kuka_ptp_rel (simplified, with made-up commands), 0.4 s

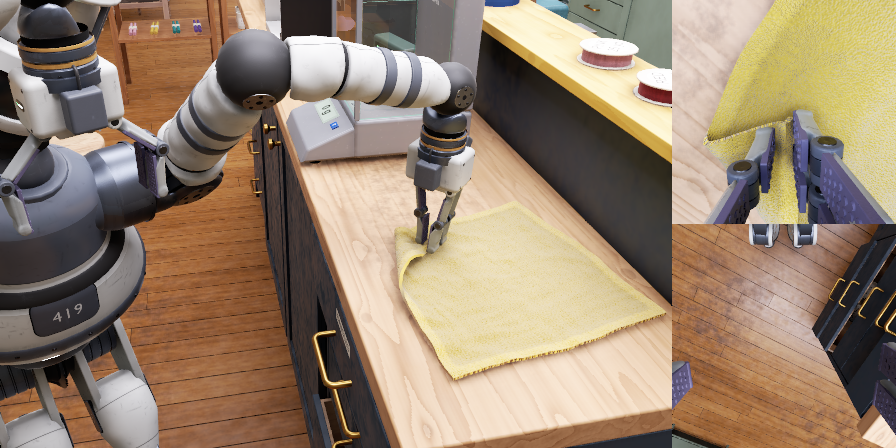R joints 165 8 92 76 -38 -109 78, 281 5 1127, 0 0 -100, 0 100 0, 120. L joints 157 -4 -70 98 42 -74 -151, 315 476 926, -4 -1 -100, 96 29 -4, 13. Torso joints 384. Camera 885 -177 1469, -66 54 -52, 63 77 0

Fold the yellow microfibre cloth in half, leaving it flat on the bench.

L: PTP_REL {A1 0.34, A2 0.77, A3 -0.19, A4 -2.13, A5 -0.06, A6 -0.80, A7 0.77}
L: GRIP(0.8)
